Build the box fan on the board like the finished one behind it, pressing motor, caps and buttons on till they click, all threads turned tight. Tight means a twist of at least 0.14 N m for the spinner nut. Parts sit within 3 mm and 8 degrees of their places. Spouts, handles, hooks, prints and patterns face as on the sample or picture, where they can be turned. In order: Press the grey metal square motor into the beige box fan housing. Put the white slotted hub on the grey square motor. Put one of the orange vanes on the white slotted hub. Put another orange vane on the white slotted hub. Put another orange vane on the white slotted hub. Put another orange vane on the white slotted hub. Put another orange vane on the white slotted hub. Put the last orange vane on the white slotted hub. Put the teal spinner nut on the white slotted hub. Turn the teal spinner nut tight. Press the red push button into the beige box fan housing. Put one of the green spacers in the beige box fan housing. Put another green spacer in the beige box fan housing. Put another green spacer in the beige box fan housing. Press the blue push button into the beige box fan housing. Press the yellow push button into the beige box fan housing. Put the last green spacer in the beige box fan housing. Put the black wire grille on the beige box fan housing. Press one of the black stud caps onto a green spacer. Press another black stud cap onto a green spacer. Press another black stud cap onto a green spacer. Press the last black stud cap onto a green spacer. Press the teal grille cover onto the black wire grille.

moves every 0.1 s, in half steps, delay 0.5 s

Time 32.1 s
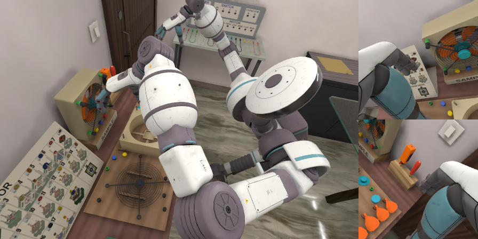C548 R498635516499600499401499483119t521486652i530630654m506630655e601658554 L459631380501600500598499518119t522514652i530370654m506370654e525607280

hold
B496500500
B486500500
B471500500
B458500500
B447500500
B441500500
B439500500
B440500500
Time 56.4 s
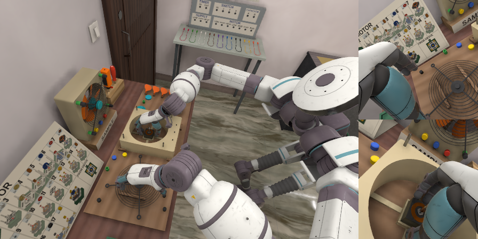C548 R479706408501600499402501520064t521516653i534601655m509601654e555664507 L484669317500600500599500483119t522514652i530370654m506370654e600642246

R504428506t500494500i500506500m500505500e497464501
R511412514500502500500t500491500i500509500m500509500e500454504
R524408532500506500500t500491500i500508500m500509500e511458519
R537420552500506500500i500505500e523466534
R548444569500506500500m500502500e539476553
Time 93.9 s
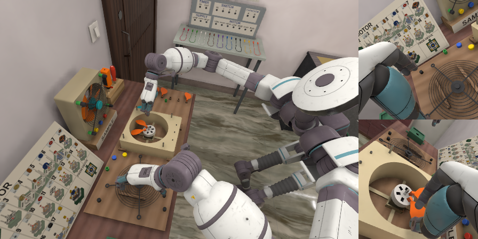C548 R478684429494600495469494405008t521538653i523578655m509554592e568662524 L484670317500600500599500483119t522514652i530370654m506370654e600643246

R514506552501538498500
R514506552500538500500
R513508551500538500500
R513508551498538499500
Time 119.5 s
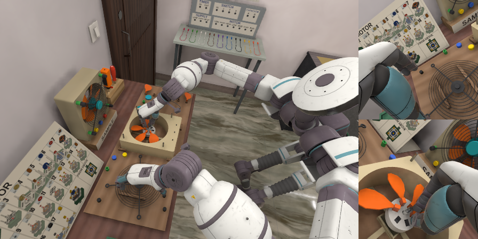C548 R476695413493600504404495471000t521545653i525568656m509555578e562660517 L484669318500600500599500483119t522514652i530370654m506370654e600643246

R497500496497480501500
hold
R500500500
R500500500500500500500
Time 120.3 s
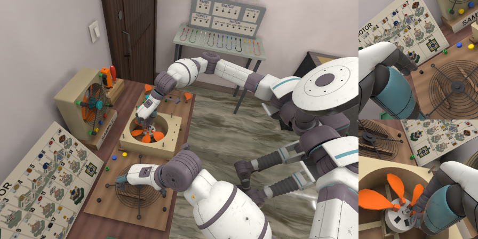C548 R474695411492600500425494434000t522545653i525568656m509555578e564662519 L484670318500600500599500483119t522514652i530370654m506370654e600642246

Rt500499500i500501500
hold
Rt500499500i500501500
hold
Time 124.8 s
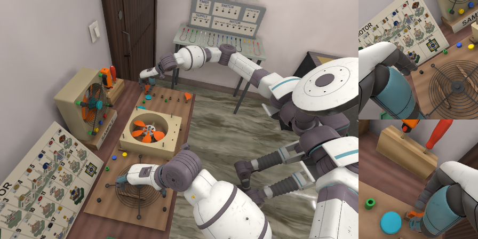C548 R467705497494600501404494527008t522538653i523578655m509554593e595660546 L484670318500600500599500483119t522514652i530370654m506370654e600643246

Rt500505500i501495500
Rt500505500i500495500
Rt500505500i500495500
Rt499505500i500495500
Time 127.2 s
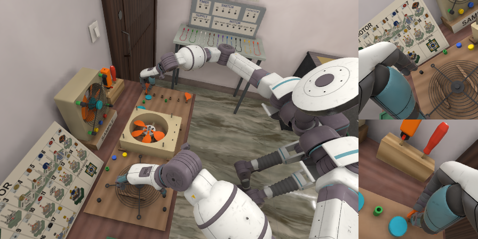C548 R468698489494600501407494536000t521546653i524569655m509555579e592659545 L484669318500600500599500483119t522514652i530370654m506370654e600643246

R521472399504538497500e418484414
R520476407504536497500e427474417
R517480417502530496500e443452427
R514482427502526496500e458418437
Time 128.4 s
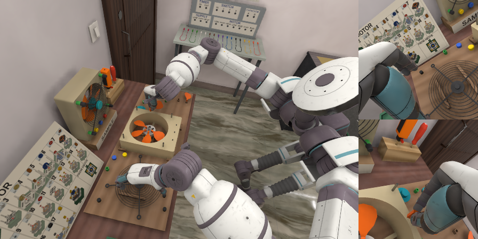C548 R481681431500600507454494589000t521546653i524569655m509556579e554633502 L484669318500600500599500483119t522514652i530370654m506370654e600642246

R502528496e500484482
R501512503500500500500e501492494
Re501496498
R500500500
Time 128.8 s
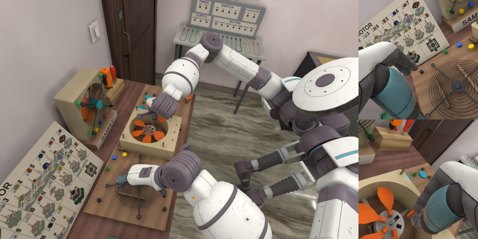C548 R485684412502600508474493596000t521546653i524569655m509556579e548617480 L484669317500600500599500483119t522514652i530370654m506370654e600643246

hold
R500502500500496500500
R498504499502488501500
R498508499502484501500
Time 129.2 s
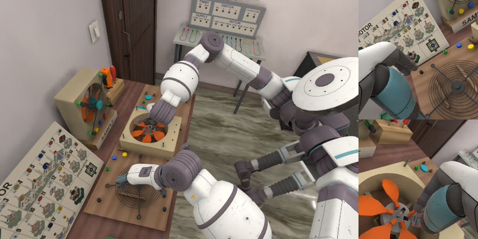C548 R485689410503600508477493597000t521546653i524569655m509556579e548613474 L484669318500600500599500483119t522514652i530370654m506370654e600643246

R500512500t502509498
R499512502
R500512500
R500512500
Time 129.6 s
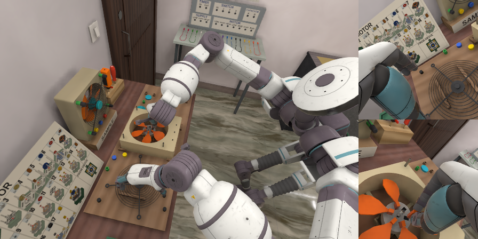C548 R485689410503600508474493596000t521546653i524569655m509556579e548613474 L484670317500600500599500483119t522514652i530370654m506370654e600643246

R500512500
R500512500
R500512500
R500512500
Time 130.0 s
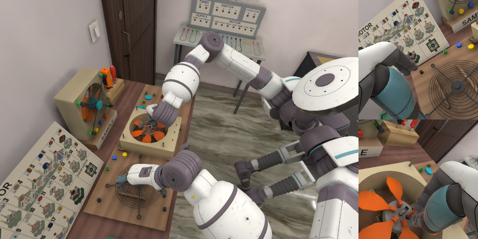C548 R485691410502600509469492595000t522546653i524569655m509556579e548614475 L484669318500600500599500483119t522514652i530370654m506370654e600643246

R500512500
R501508498
hold
R500500500
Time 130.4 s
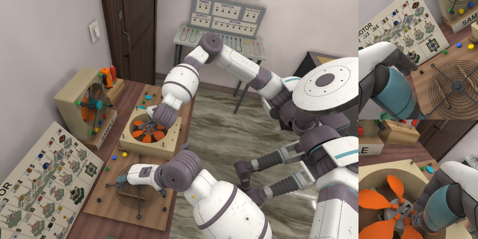C548 R485694410502600509469492595000t522546653i524569655m509556579e547615475 L484669317500600500599500483119t522514652i530370654m506370654e600643246

hold
hold
hold
hold
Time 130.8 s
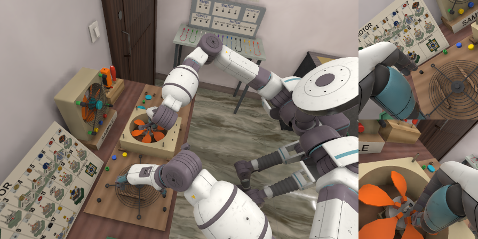C548 R485696410502600509469492595000t522546653i524570655m509556579e547616475 L484669318500600500599500483119t522514652i530370654m506370654e600643246

hold
Rt502505499i501495499
R498500499t500501500i500499500
Rt500499500i500501500
hold
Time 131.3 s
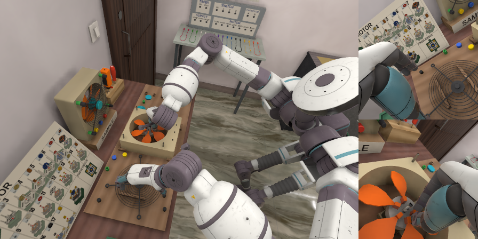C548 R485695410502600508469492595000t522546653i524570655m509556579e547616475 L484669317500600500599500483119t522514652i530370654m506370654e600643246

Rt500499500
Rt500498500i500501500
Rt500495500i499504500
Rt500494500i499505500
Rt501495500
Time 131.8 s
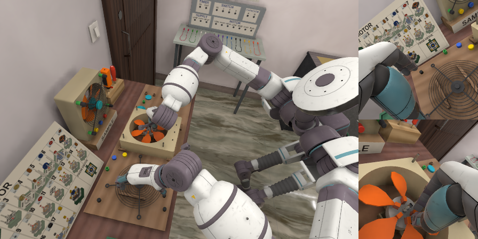C548 R485695410502600508469492595000t521546653i524571656m509556579e547616475 L484669318500600500599500483119t522514652i530370654m506370654e600643246

Ri500501500
Rt501498500
hold
hold
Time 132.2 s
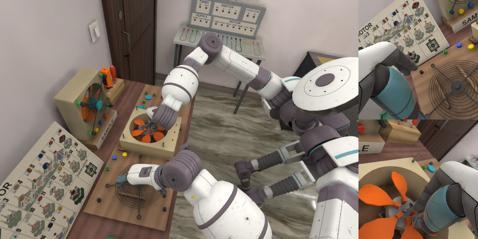C548 R485695410502600509469492595000t521544653i524572655m509556579e547616475 L484669318500600500599500483119t522514652i530370654m506370654e600643246

hold
R505500503t501500500
R510498507
R510492507t500501500
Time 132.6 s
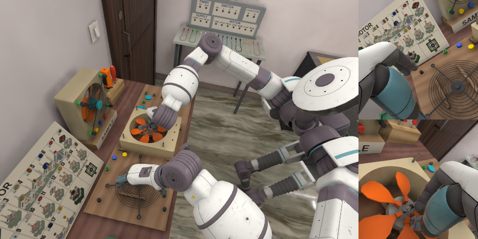C548 R485695410502600509469492595005t522540653i524576655m509556579e547616475 L484669318500600500599500483119t522514652i530370654m506370654e600643246

R506484505t499502500
R503468504m500499505
R505452507501496498500t499499500i499502499
R518438527500486500500t500497500i500503499m500499510e529464541
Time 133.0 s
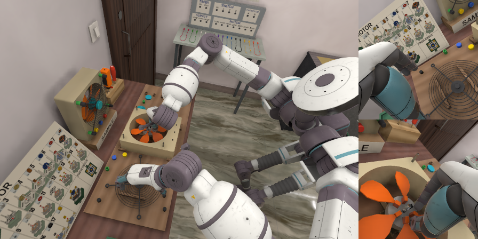C548 R485695411502600509469492595006t522539653i524575655m509556579e547616475 L484670317500600500599500483119t522514652i530370654m506370654e600643246

R534434553499476502500i500503500e545462576
R551448577499472502500m500501505e558474607
R559472592499468502500m500500503e568490623
R560494595498466499500m500500503e576506630
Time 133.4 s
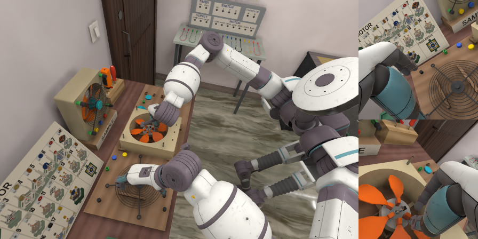C548 R487690412502600509468492595004t522541653i524575655m509555581e548615477 L484670317500600500599500483119t522514652i530370654m506370654e600643246

R560506595498466499500e582522630
R561514593498464499500m500500502e591540632
R561516593498464499500e599550628
R561520593498464499500e608564623
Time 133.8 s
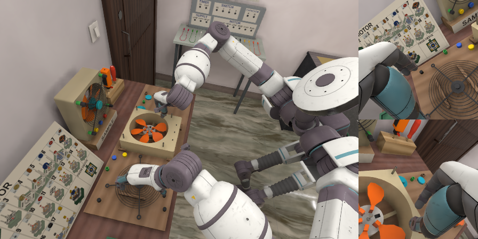C548 R495678424499600509452492587008t522538653i524579655m509554589e557608492 L484669317500600500599500483119t522514652i530370654m506370654e600643246

R558522589498464499500e615578615
R555526583498468499500e616586603
R551530577498470499500
R548532573497470501500
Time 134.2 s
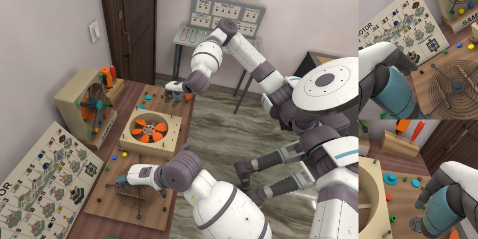C548 R508680444496600507430493571008t522538653i524579655m509554592e574612520 L484670317500600500599500483119t522514652i530370654m506370654e600643246

R548536575497472501500
R548540573498474499500
R545548567498474499500e628588535 Le498500499
R535552555498478499500e612560522
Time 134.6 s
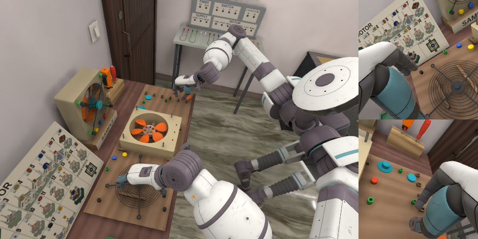C548 R520685463495600505415493551008t522538653i524579655m509554593e598628545 L484669318500600500599500483119t522514652i530370654m506370654e600643246

R522552538500486500500e579536512
R510540516500494500500e536518504
R500516500e506504501
Re500498500
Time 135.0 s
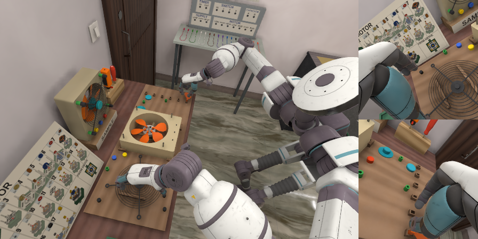C548 R530693478494600502406494533008t522538653i524579655m509554593e625651559 L484669318500600500599500483119t522514652i530370654m506370654e600643246

hold
hold
R500508496499502502500
R500516491498504504500
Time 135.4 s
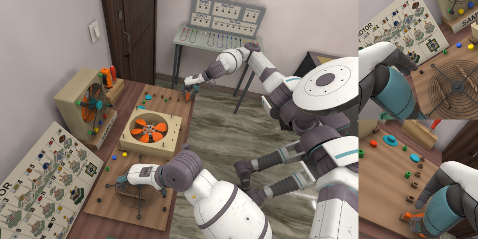C548 R534702484494600502403494524008t522538653i524579655m509554593e641660562 L484669318500600500599500483119t522514652i530370654m506370654e600643246

R502522492500504504500
R501520498
R500514500500502500500
hold
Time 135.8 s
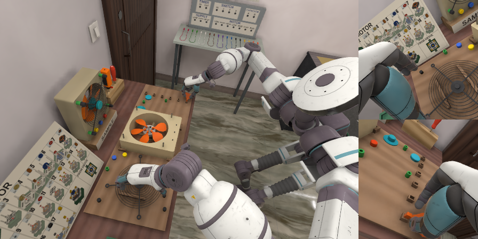C548 R534702484494600501403493525008t522538653i524579655m509554593e641659562 L484669318500600500599500483119t522514652i530370654m506370654e600643246

hold
Rt500501500i500498500
Rt500504500i500495500
Ri500495500
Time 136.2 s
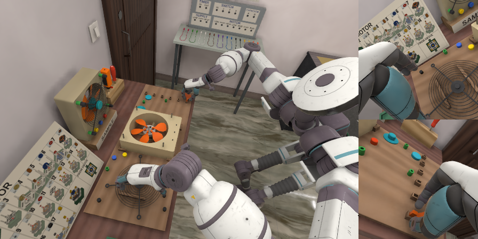C548 R534706483491600502404491527008t522538653i524579655m509554593e641659562 L484670317500600500599500483119t522514652i530370654m506370654e600643246

Rt500504500i501495500
Rt500503500i501495500
Rt500503500i501495500
Rt499503500i500495500
Rt500504500i500499500
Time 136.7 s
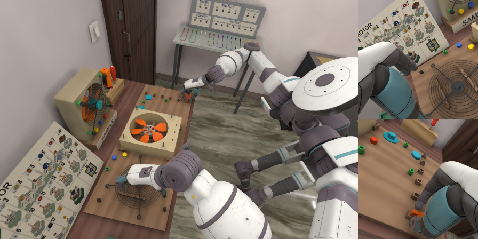C548 R534707483492600501404492527006t522539653i524577655m509554593e641659562 L484669318500600500599500483119t522514652i530370654m506370654e600643246

Rt499500500i500498499
Rt500503499i501494498m500500499
Rt501506498i502490497m500500496
Rt501508497i502489496
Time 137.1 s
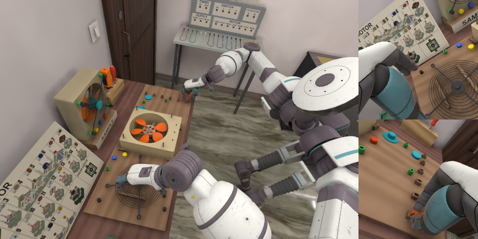C548 R534707483492600501404492527000t522543653i525571655m509554593e641659562 L484670318500600500599500483119t522514652i530370654m506370654e600643246

Rm500500496
Rt500508498i501490497m500500496
Rm500500496
Rt501508498m500500496
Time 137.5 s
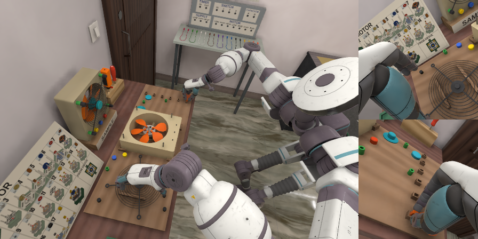C548 R534707483492600501404492527000t521544653i524570655m509554593e641659562 L484670317500600500599500483119t522514652i530370654m506370654e600643246

Rm500500496
R502498501
R502490501m500500496
R499478497
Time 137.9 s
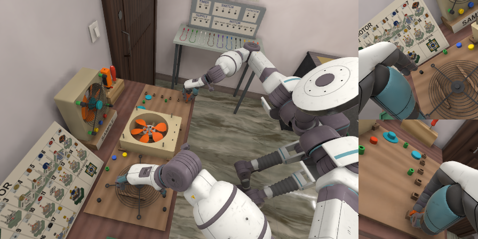C548 R534707483492600501404492527000t522545653i525569655m509554587e641659562 L484670318500600500599500483119t522514652i530370654m506370654e600643246

R489466486
R477460471500498500500m500502498
R459458448503498499500
R444458432503498499500
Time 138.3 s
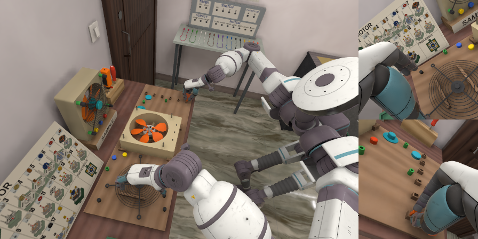C548 R534707483492600501404492527000t522545653i524569655m509554582e641659562 L484670318500600500599500483119t522514652i530370654m506370654e600643246

R438460422501498498500
R438462422501496498500
R438466422503496499500e391444450
R438468422e399442447
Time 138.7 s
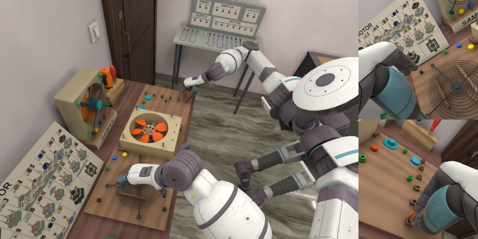C548 R532700480491600501404492527000t522545653i525568655m509555579e636657561 L484669318500600500599500483119t522514652i530370654m506370654e600643246

R435468420502496501500
R435470419
R435474419503496499500
R437476420e419458430
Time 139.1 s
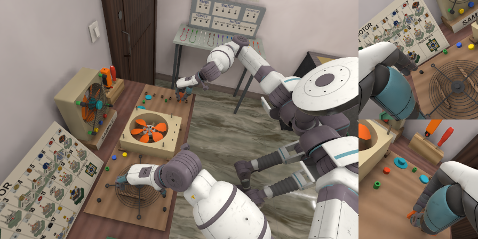C548 R520691465493600502403493525000t522545653i525568655m509556578e611646554 L484670317500600500599500483119t522514652i530370654m506370654e600643246

R435480419500496500500
R435482419
R435492419502496501500
R435500419e435482420
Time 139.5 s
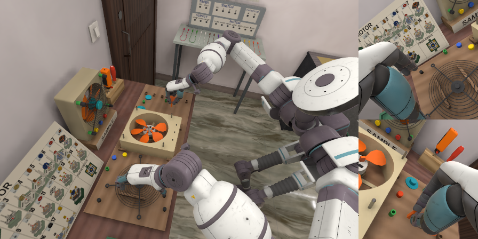C548 R506685447494600504403493522000t522545653i525568655m509556578e590635541 L484669317500600500599500483119t522514652i530370654m506370654e600643246

R445520430500498500500e448490434
R461536449500498500500e461504452
R479542476e479514476
R494536495e492514494
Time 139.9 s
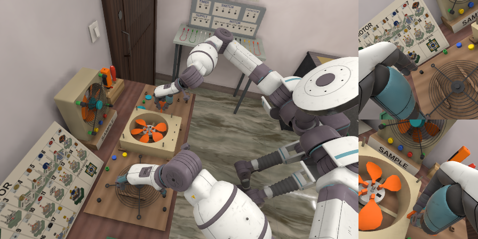C548 R492680430495600504402494520000t522545653i525568655m509556578e573628526 L484669317500600500599500483119t522514652i530370654m506370654e600643246

R501520503
hold
R502502501
hold
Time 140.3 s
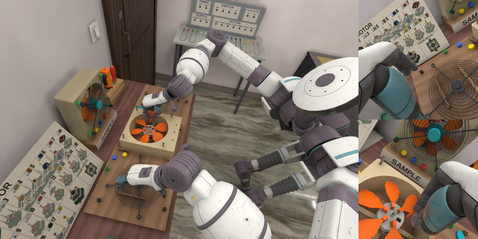C548 R480684415496600506402495518000t522545653i525568655m509556578e561626511 L484670317500600500599500483119t522514652i530370654m506370654e600643246

R500502500500502500500
R502502501500510500500
R503502499501520498500
R504504497501524498500
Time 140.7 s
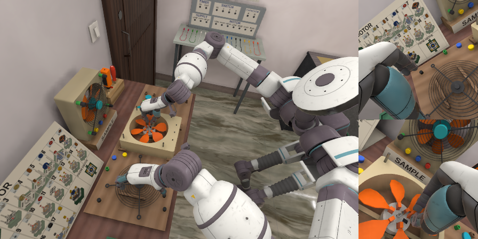C548 R479688414495600506402494518000t522545653i525568655m509556578e560628510 L484669318500600500599500483119t522514652i530370654m506370654e600643246

R504504497502522496500
R502508501501514498500
R500510500
R500512500
